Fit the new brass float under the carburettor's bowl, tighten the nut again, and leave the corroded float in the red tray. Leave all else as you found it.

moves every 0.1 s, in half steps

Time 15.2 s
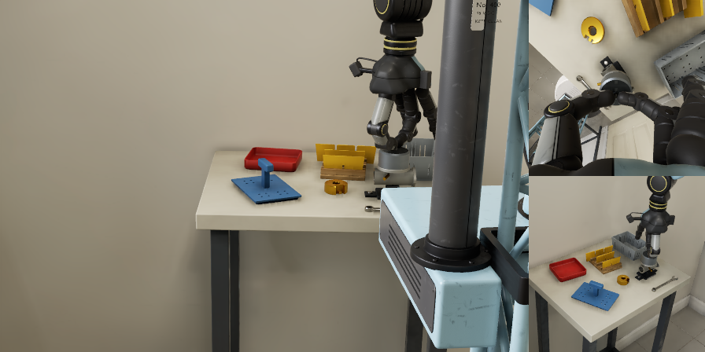C517 R563604649501600500558500582003t500485658i530610668m500511660r470611668e589451573

R500500500499400502500i500492505r500492505e544504512
R500500500499400502500i500492505r500493504
R500500500499402502500i500492505r500493504
R500500500500402500500i500492504r500494503
R500500500500402500500
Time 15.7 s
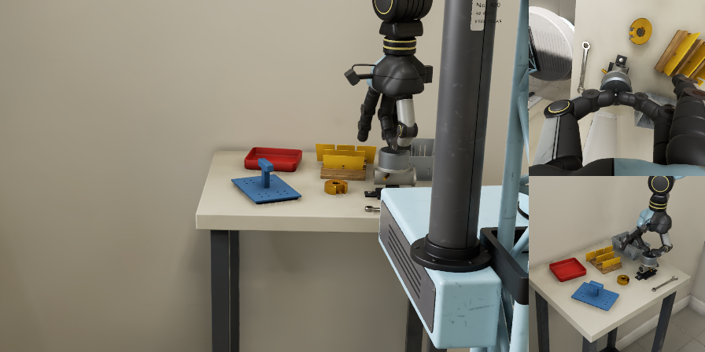C517 R563604649500600500472500596002t500485658i530598675m500511660r470600674e599452576

R500500500500400500500r500496502
R500500500500400500500i500497501r500496502e546510515
R500500500500398500500
R500500500499398502500
R500500500499396502500
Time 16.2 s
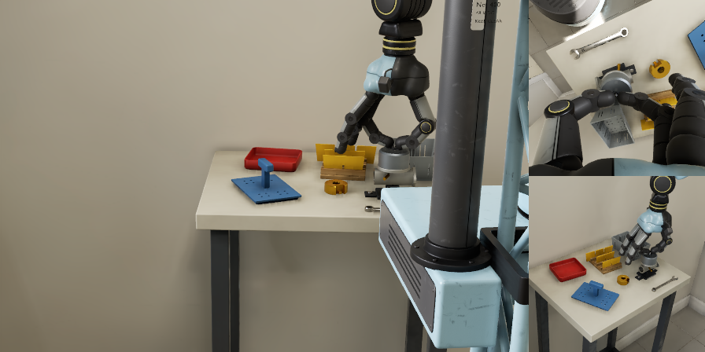C517 R563604648500600500406500535002t500485658i530594676m500511660r470596676e610455579

R500500500500396500500
R500500500500396500500
R500500500500396500500
R502500501500398500500e553524519
R502500501500400500500
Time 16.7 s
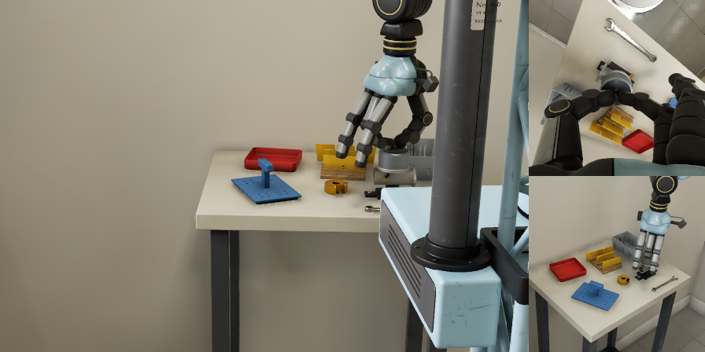C517 R563604648500600500416500445002t500485658i530594676m500511661r470596676e622459583

R502500501498400499500
R502500501500400500500
R500500500500408500500
R500500500500442500500
R500500500500478500500
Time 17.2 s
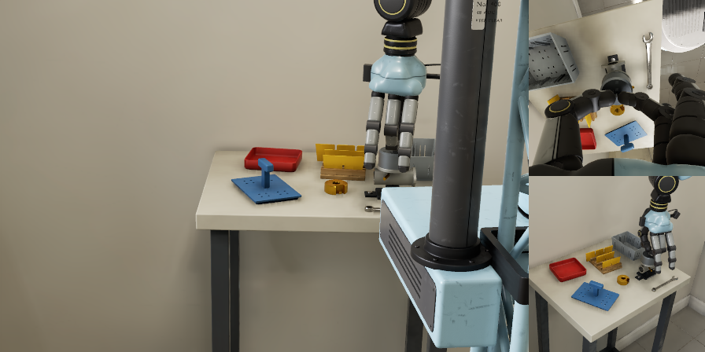C517 R563604648500600500473500404002t500486658i530594676m500512661r470596676e633466587

hold
hold
R500500500498504499500t500503498m500493496r500499500
R500500500500508500500t500501500m500497499
R500500500500518500500t500499500m500501500r500501500
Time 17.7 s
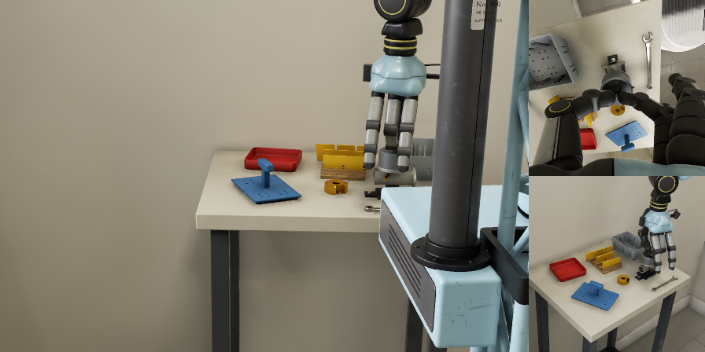C517 R563604648500600500469500405002t500486658i530594676m500512661r470595676e633465587

R500500500500530500500r500501500
R500500500500558500500t500498500m500502500e475486491
R500500500500584500500
R498500499500598500500t500496500m500504500
R498500501500600500500t500498500i500513494r500512493
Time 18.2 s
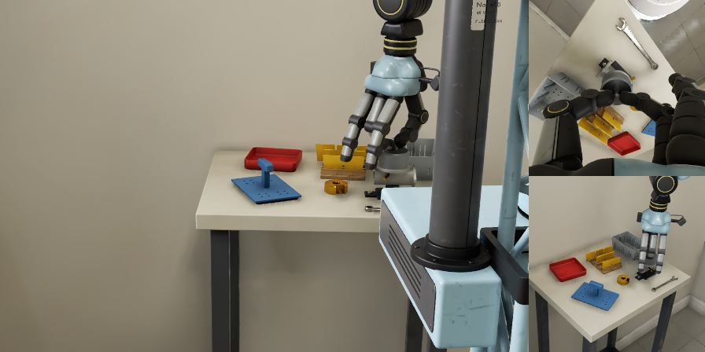C517 R563604648500600500418500443009t500483658i530595676m500515661r470596676e625461584

R498500499500602500500i500517491m500502499r500520488
R500498500500602500500i500517490r500520487
R500498500500602500500i500516489r500515489
R499500502500602500500i500514489r500510492
R501500502500602500500i500510492r500507494e461488489
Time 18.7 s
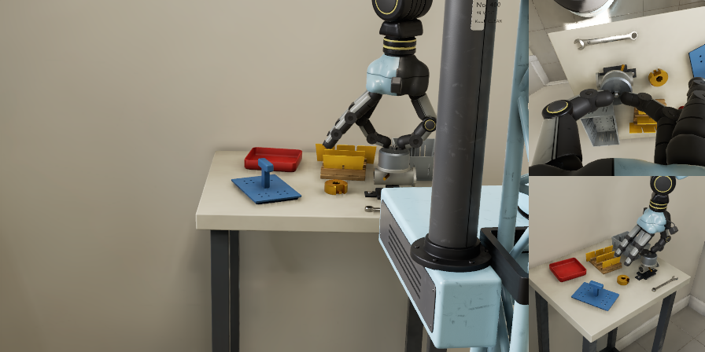C517 R563604648500600500405500532010t500482658i530620661m500516660r470621660e612455580

R501500502500602500500i500506495
R502500501500602500500r500503498
R500500500500602500500
R500500500500602500500
R502498501500602500500
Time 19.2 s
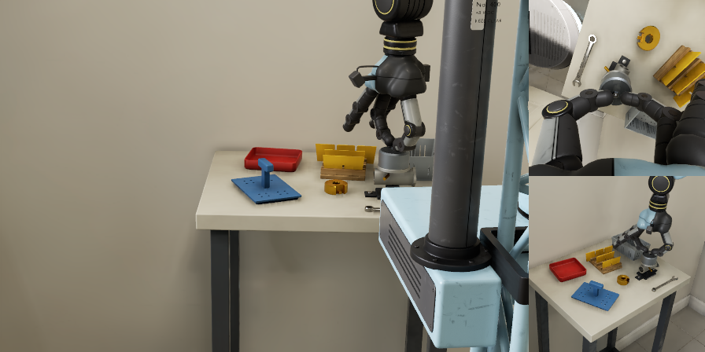C517 R563604649500600500469500595010t500482658i530625657m500516660r470625657e601453577

R502498499500602500500
R501500498500602500500
R502502501500602500500
R502500501500602500500
R501498498500602500500e470498490
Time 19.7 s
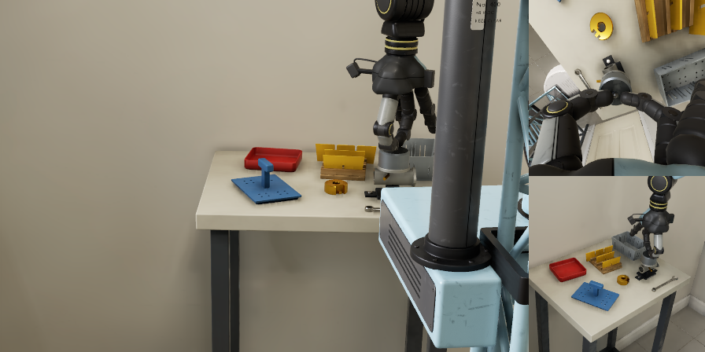C517 R563604649499600500558501581010t500482658i530625657m500516660r470625657e591451574

R501498498500602500500
R502500499500600500500
R501500498499598498500
R499500498499596498500
R498500499500596500500
